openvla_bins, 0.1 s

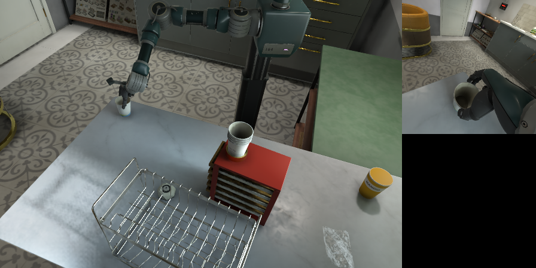R -375 -161 1317, -36 67 65, -27 -74 61, 70, tips 15 5 124, 24 91 125, 6 89 125, -10 41 65, -21 39 59. Base. Camera 947, 5 -69 -73

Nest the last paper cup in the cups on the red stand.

128 127 126 128 128 128 140 128 131 128 128 125 128 128 124 128 128 128 128 128 128 128 128 128 128
